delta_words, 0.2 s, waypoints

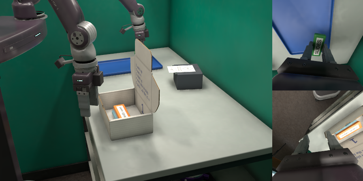R -156 444 827, -1 100 0, 22 0 98, 60. L 15 523 1588, 11 99 8, -1 -8 100, 34. Base. Camera 585, -2 43 90, 100 4 0

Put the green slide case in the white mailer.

R right 0 tipaway 0 L left 15 up 14 near 47 tipnear 1 cw 6 tipleft 1 close 4 B500500500
